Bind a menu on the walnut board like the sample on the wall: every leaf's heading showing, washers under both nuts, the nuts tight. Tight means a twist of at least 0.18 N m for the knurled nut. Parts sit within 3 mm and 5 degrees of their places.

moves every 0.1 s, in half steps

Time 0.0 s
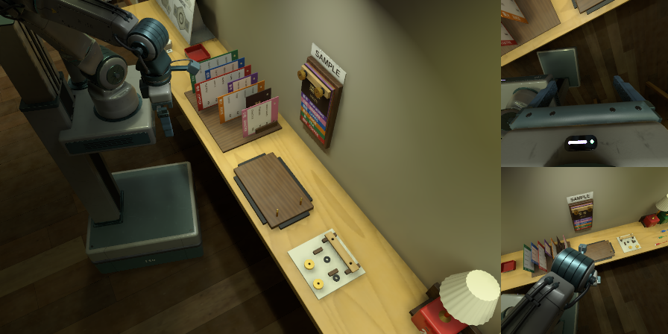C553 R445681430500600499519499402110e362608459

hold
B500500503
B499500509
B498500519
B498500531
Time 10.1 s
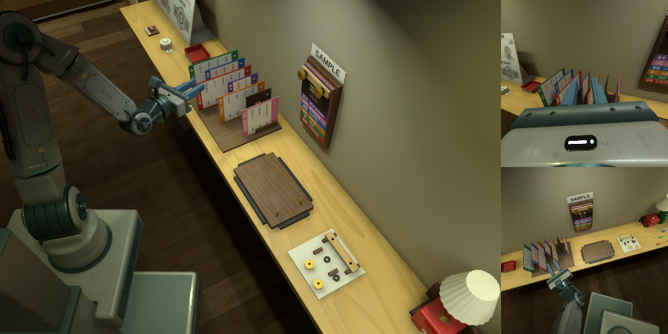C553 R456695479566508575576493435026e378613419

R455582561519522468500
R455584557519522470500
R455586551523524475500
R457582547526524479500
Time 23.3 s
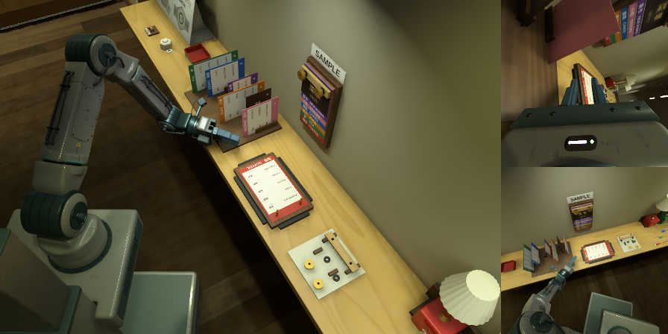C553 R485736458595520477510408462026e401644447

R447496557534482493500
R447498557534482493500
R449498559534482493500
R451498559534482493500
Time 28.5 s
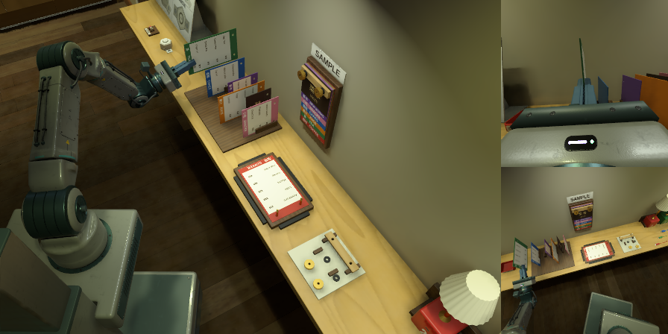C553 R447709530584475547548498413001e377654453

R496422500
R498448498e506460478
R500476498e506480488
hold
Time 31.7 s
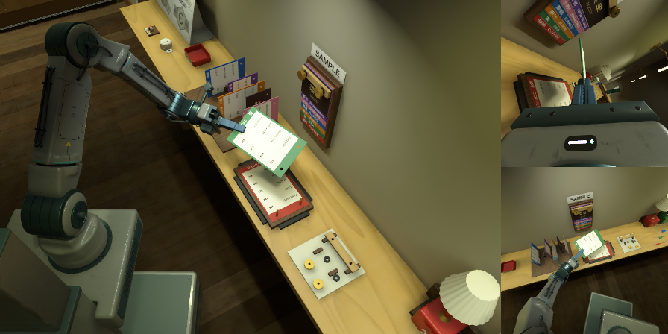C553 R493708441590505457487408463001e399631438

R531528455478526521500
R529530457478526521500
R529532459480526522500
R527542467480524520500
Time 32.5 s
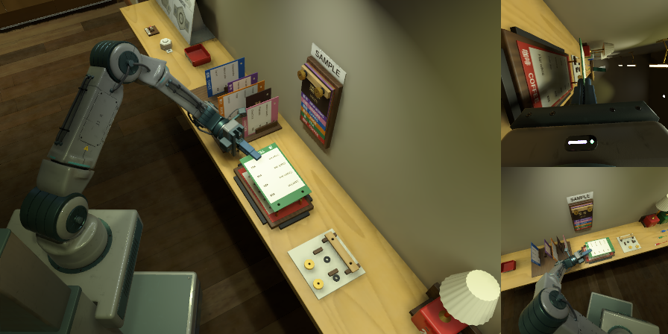C553 R503727430571510430504401490001e416648444

R506538504496506504500
R502516500498502502500
hold
R500500500
hold
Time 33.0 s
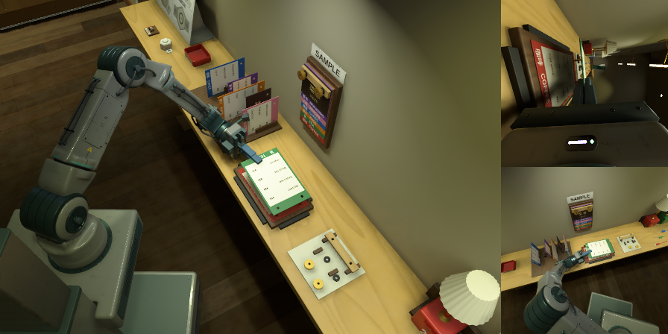C553 R503731431569510429506401491001e419652446

hold
R500502500
R500506500500502500500
R502512500
R502514500
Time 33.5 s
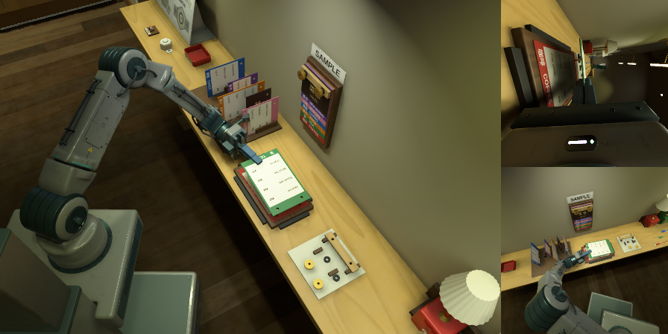C553 R503732431569510428506401491001e420654446

R500518500502500500500
R500520500504500502500
R500518498506500504500
R500514498506500504500
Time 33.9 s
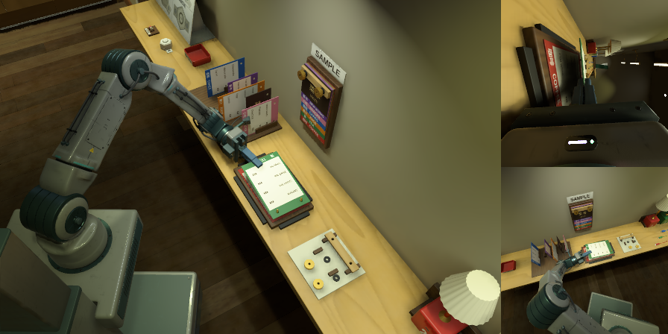C553 R503736431568513428507401489001e421655446

R500508500
hold
hold
hold
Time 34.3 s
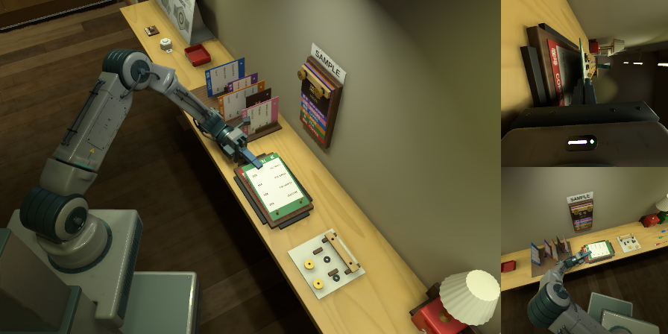C553 R503737431568515428508401487001e421655446

R500500500500500500537
hold
hold
hold
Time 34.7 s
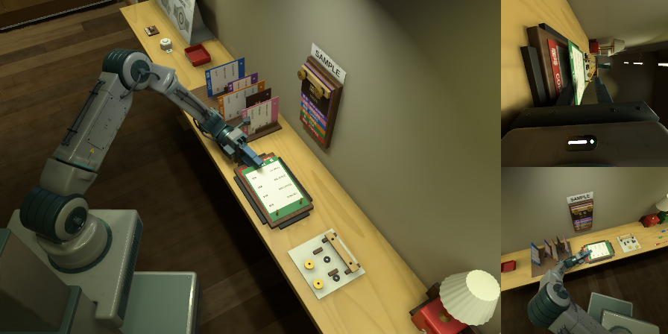C553 R503737431568515428508401487039e421655446

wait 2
R496498504500496500500
R494498512500488500500
R487500524500478500500
R481500534502470500500
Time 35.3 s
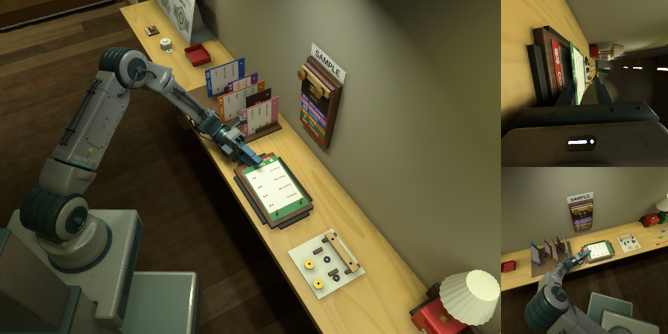C553 R502737433574515434509401488039e418654447

R477500537504468498500
R475498539510468496488
R475498539518472494500
R475498537526476495500
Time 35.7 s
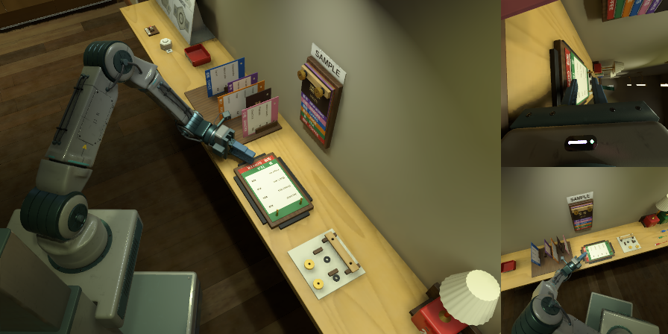C553 R497736441586517452510402483027e410649447

R475496535532480495500
R475498533534482495500
R473496535534482493500
R473498533534482493500
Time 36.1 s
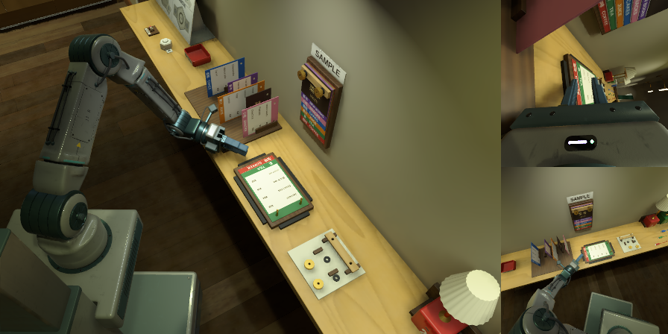C553 R492736448592522469510408463027e404644446

R475496535534482493500
R475496533534482495500
R475496535534482495500
R475498535536482495500
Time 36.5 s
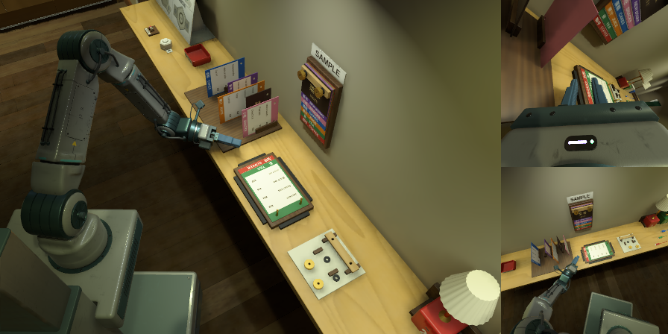C553 R487735455596524487512419443027e399641445

R475498535534482493500
R475498535534482493500
R475498535534482493500
R475498533534482495500
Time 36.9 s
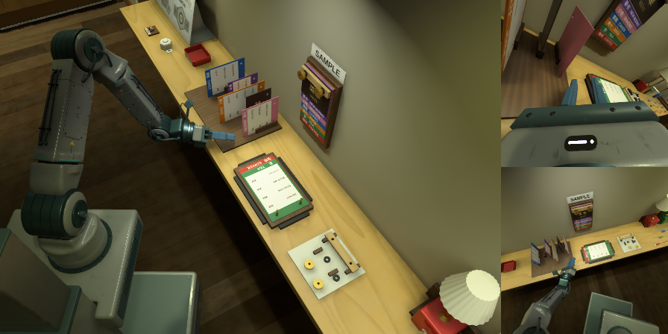C553 R482735462598520504517434427027e396641446

R475496533534482495500
R475494533534482493500
R475496533534482493500
R475496535534482493500
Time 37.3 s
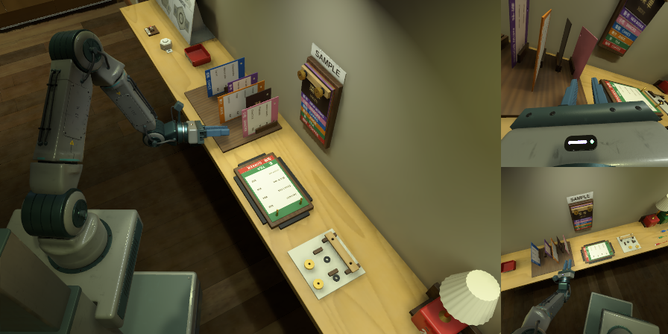C553 R477734469597514520525453415027e394642447

R475496535534482493500
R473496535534482493500
R473496533534482493500
R475496533536482493500
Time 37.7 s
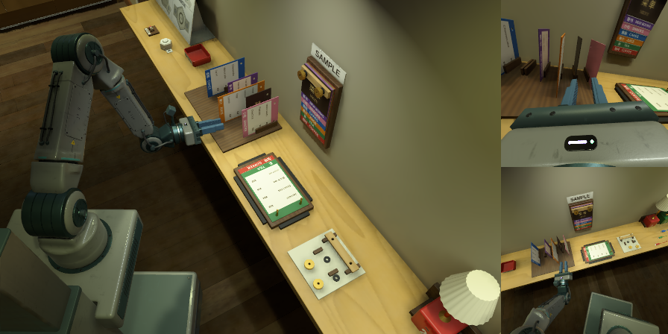C553 R471733476594503534534473410027e392647450

R475498533536482493500
R475498533534482493500
R477496531530484493500e502532514
R481496526526486495500
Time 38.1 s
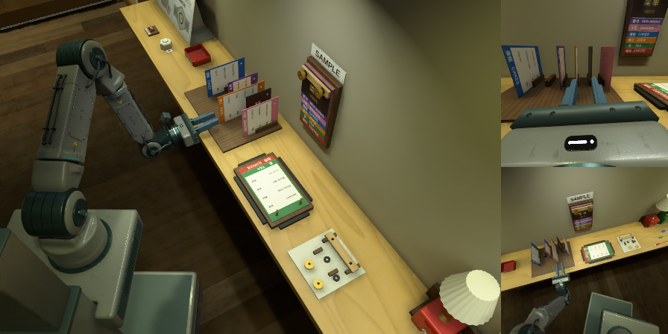C553 R466733482589490544544492410027e392654453

R488498518518490496500
R492498512512494496500
hold
hold
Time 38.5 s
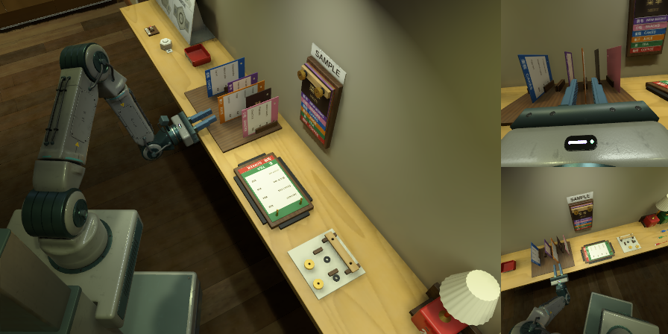C553 R465732485586483547548500412027e392657454

hold
hold
hold
R510504504502498502492
R520506510
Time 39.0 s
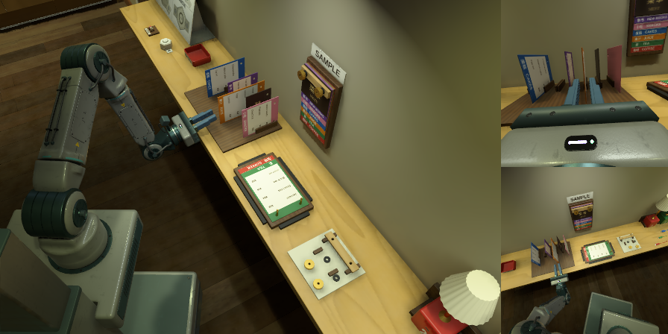C553 R466733485586483548549501413019e392657455

R532508517
R536506519
R534506519
R530504517
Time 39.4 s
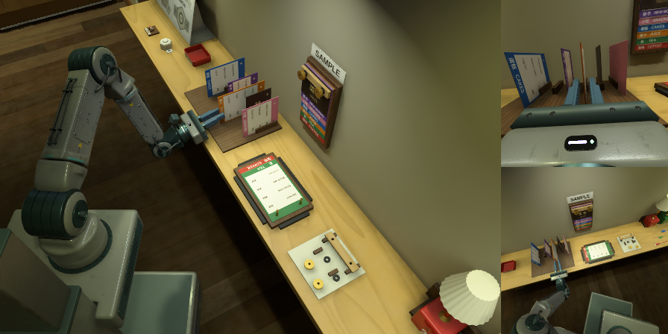C553 R472734489586483548549501413019e396659455

R522502512
R514502506
R506500504
hold
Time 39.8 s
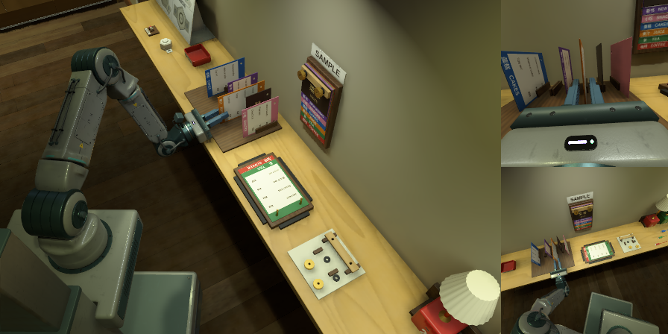C553 R475734491586483548549501413019e397660455

hold
R500500500500500500482
hold
hold
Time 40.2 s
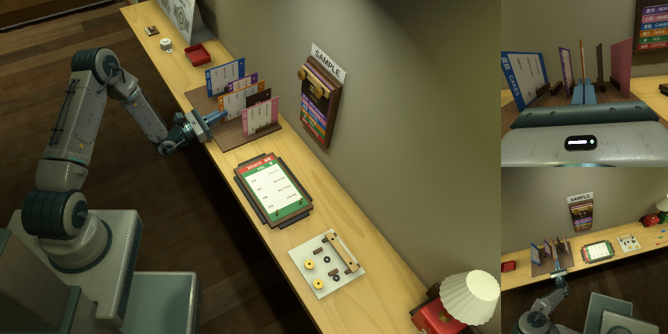C553 R475734491586483548549501413002e397660455

hold
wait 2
R496488496
R494472496
R492442494
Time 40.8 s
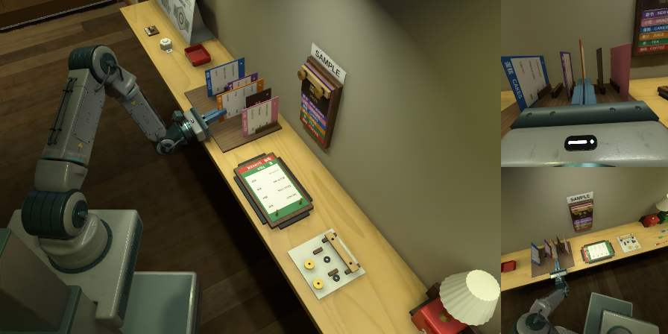C553 R474731490586484548549501413001e397658454

R494420496
R494404496
R496398496
R496396498
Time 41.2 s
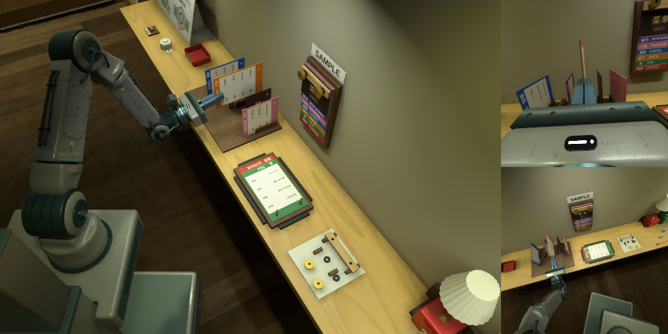C553 R473712489586484548549501413001e393642447

R496402498502500500500
R498424498
R498450498
R498476500
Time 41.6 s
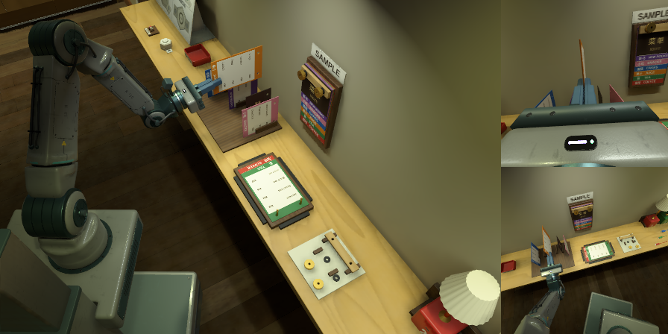C553 R472698489586484548549502413001e391629437

R500490500
hold
hold
hold
R502500492496504500500
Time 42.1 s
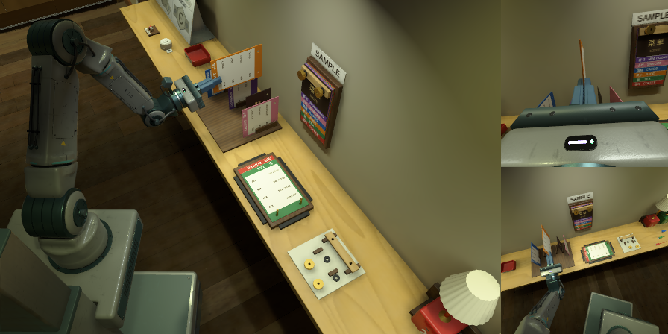C553 R473698489586483548549502413001e391629436

R506500482490508500500
R513498466482516498500
R519498452476522497500
R523498443472526497500
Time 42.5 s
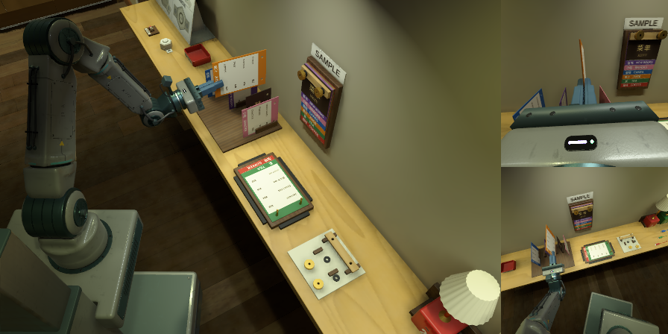C553 R475698483590487541540491409001e390627435

R523498439470526499500
R523498439468528499500
R523498439468528499500
R525498441468528497500
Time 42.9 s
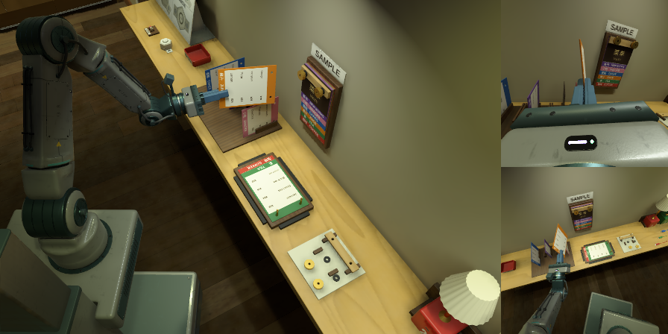C553 R480697471596493525522471407001e389624431

R525498439470528497500e506494496
R523498441470528497500
R525500441470528499500
R525502443470528501500
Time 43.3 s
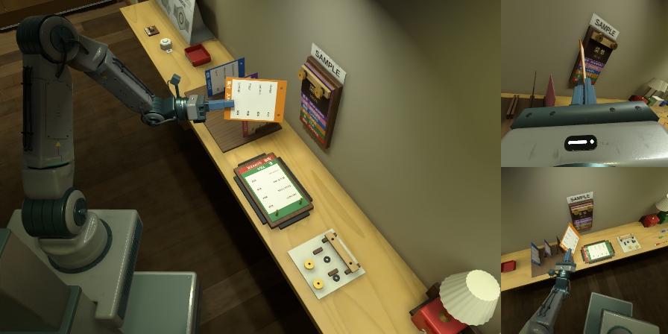C553 R485697459600495508504451413001e390623431

R525504445470528501500
R523508449470528503500
R523510451472526507500
R521512452472526509500
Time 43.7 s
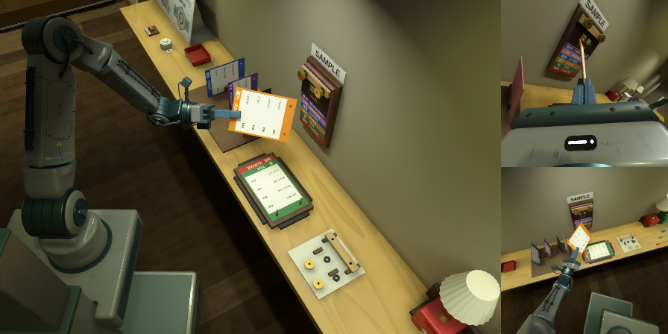C553 R490698448599497489490434426001e392624432

R521512454472526511500
R519516460474526513500
R519518462474526515500
R519522464476526517500
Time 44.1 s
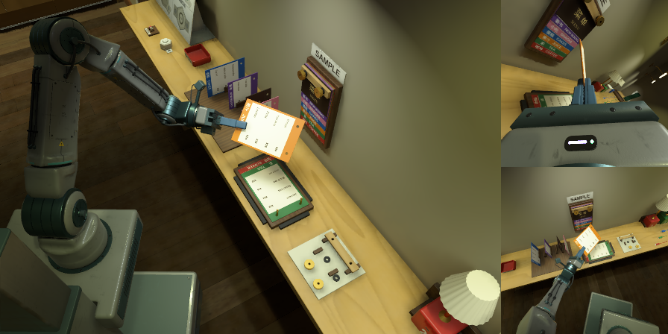C553 R494701440596502472485420442001e395626434

R519524466476526519500
R519526468478526521500
R519528470478526521500
R519530472478528521500
